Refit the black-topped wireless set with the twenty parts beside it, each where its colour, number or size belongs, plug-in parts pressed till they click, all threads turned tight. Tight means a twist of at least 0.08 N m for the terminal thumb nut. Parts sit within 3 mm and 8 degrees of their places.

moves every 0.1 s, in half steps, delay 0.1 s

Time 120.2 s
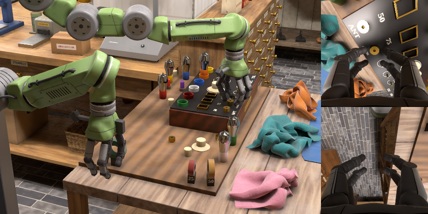C525 R469662521500600500538500592040t518472646i518528646m482528646r482472646e399622547 L564673648504600506416500554031t518523646i518476646m482477647r482523646e484606647

L478500503500380500500e500498500
L478498499500380500500e504498500
L480498495500380500500e502498500
L482500493500380498500e504498500
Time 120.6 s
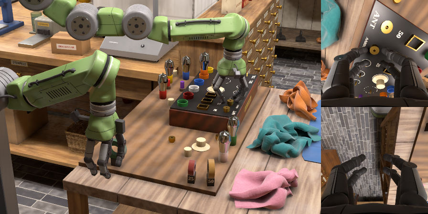C525 R469662522500600500538500592040t518472646i518528646m482528646r482472646e399622547 L560674649499600507402500483031t518523646i518476646m482477647r482523646e484607647

L484502491500392500500
L486502491500412500500m500501500r500499500
L490500493500446500500t500496500i500504500m500505500r500496500
L492498498500476500500
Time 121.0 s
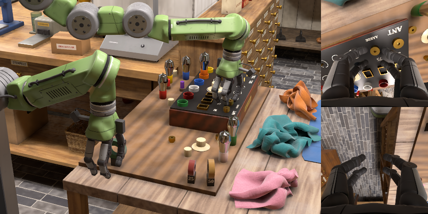C525 R469662521500600500538500592040t518472646i518528646m482528646r482472646e399622547 L558674647494600504445500417031t518523646i518476646m482477647r482523646e484604647

Lt500496500i500504500m500505500r500496500
Lt500496500i500504500m500505500r500496500
Lt500496500i500504500m500505500r500496500
Lt500496500i500504500m500505500r500496500
